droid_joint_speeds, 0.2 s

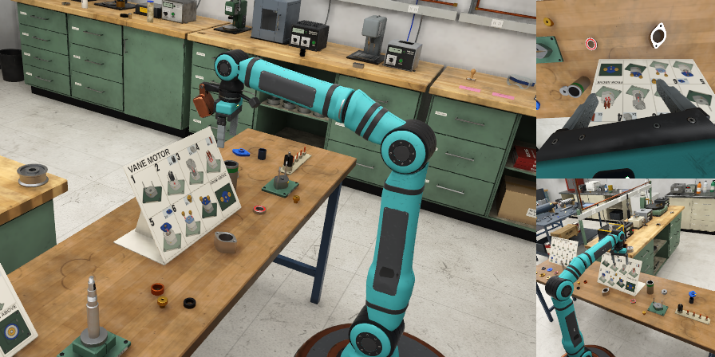R joints 19 -1 86 0 95 -14, 609 -183 300, 0 1 -100, 8 100 1, 102. Camera 267 1308 924, 12 -89 -44, -98 -18 11

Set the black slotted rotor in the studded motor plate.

[0.37, 0.01, 0.12, -0.02, -0.14, -0.11, 0.44]
